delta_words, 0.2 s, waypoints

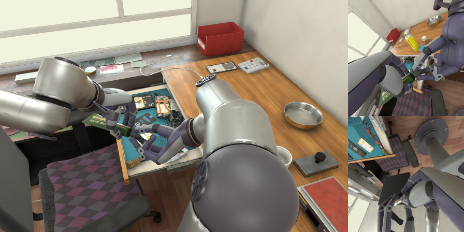R -100 474 456, -89 -1 45, -14 96 -26, 7, tips 17 44 136, 24 66 138, 6 68 137, -11 28 70. L -139 472 470, -2 100 1, -45 0 -89, 26, tips 16 -30 136, 24 -72 138, 5 -73 138, -11 -28 70. Camera 825, -1 67 74, 100 1 0

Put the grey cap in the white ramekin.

R up 2 near 1 tipaway 22 cw 1 tipright 12 close 7t501517493i499490497m500491496r500500500 L right 0 tipaway 0 close 15t502471490i499518494m500517492r500500500
